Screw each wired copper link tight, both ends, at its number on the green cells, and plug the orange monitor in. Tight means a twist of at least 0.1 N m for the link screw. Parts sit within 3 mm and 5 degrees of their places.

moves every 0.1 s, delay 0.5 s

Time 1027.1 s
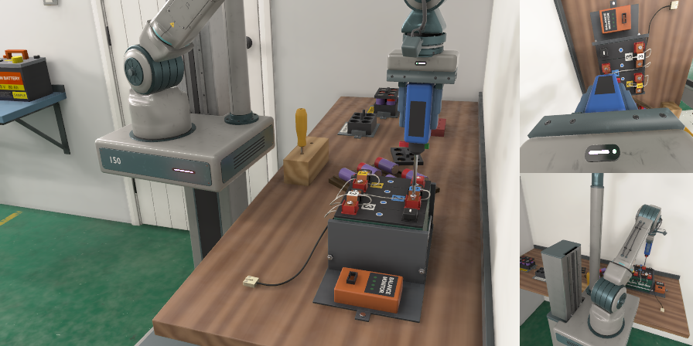C524 R564578469500600500409500540042e487498507

hold
hold
hold
hold
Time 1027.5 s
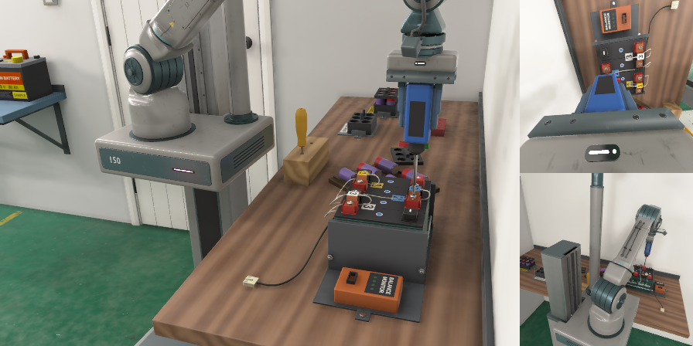C524 R564578468500600500409500540042e488499507

R500508499
hold
hold
R500509500
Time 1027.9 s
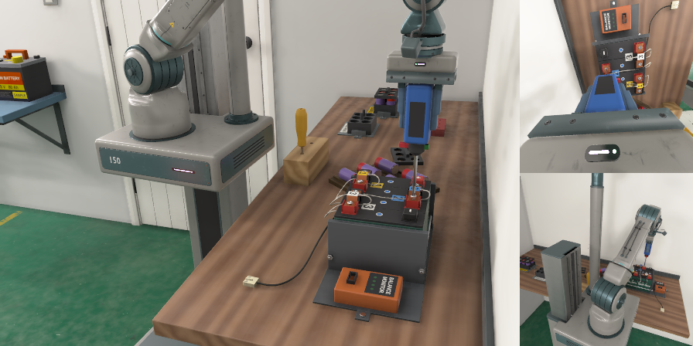C524 R564579469500600500409500540042e488499507

hold
hold
hold
R500509499
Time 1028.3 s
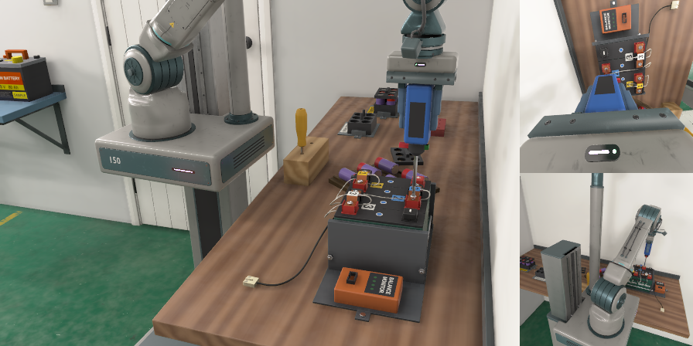C524 R564579468500600500409500540042e488499507

hold
hold
hold
hold
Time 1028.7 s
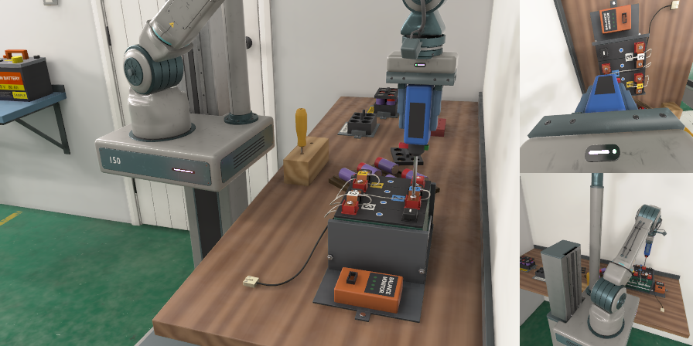C524 R564579469500600500409500540042e488499507

hold
hold
hold
hold
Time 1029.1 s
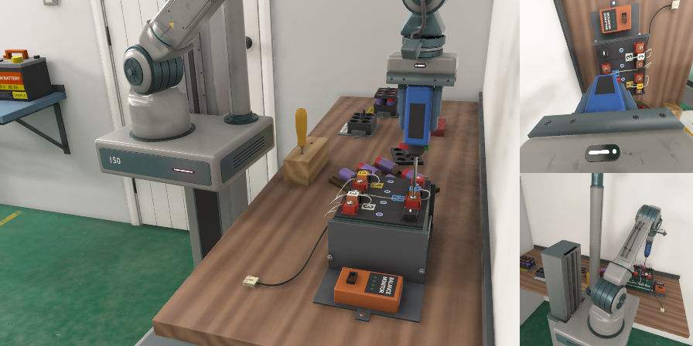C524 R564579468500600500409500540042e488499507

hold
hold
hold
hold
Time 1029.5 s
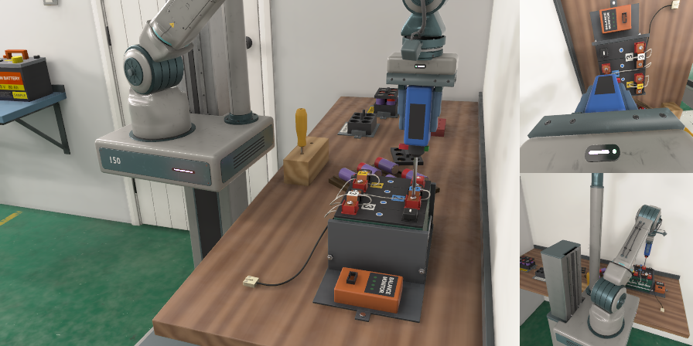C524 R564580468500600500409500540042e488499507

hold
hold
hold
R499504500500499500500
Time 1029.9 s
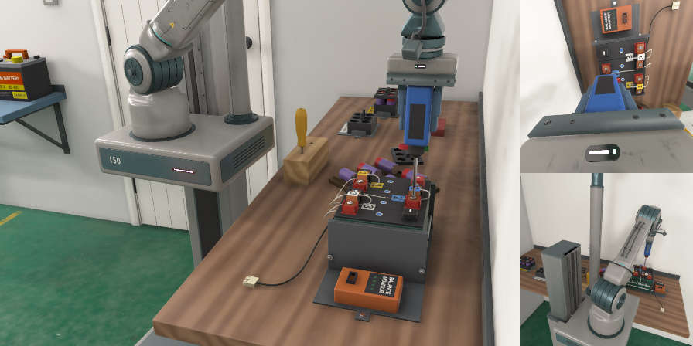C524 R564580469500600500408500539042e488499507

R499500500500497500500
R499496500500497500500
R499491500
R500485502500501500500
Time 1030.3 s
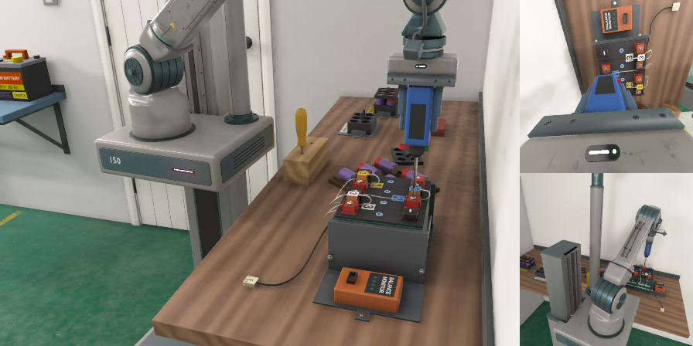C524 R564580468499600500408499539042e488499507

R502484505500502500500
R504488511500502500500
R506492518500502500500
R508497522500502500500
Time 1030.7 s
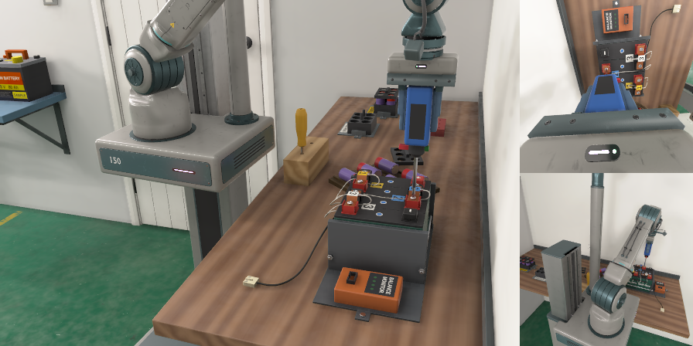C524 R564580468500600500407500536042e487499507

R508501521500503500500
R505507516
R502509509
R501508504
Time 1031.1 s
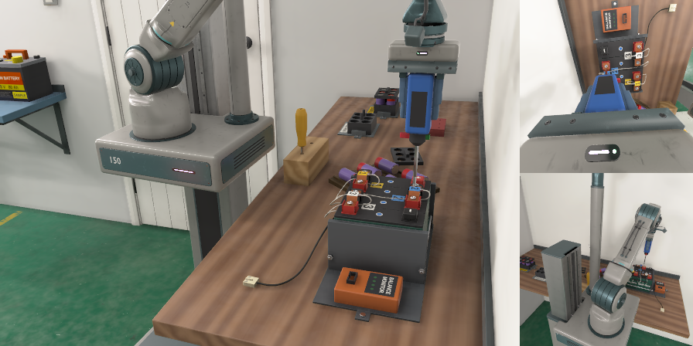C524 R565574471499600500407499538042e487497509

R500507501
R499507500
R499506500
R499506500
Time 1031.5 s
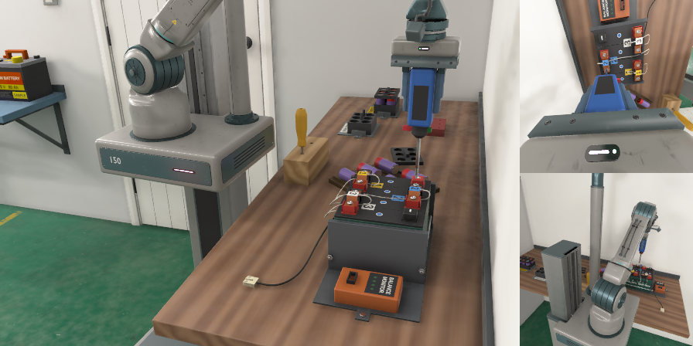C524 R568575479499600500409499541042e489496513

R500508500
hold
R500509499500500500500
hold
